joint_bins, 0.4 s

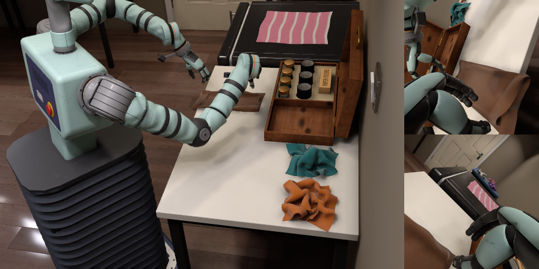R joints 48 15 -5 78 62 -81 1, 644 -113 86, 18 16 -97, 75 61 24, 35, tips 13 16 104, 18 63 105, 4 63 105. L joints 84 48 -81 105 80 -56 26, 504 42 86, 18 16 -97, -38 92 8, 34, tips 13 -16 105, 18 -62 106, 3 -63 106. Torso joints 242. Base. Camera -297 -1332 1087, 39 68 -62, 82 -56 -10

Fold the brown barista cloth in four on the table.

129 128 127 129 128 124 132 112 128 128 128 128 128 128 128 128 128 128 129 129 128 130 129 127 110 128 128 128 128 128 128 128 128 128 128 128 128 128
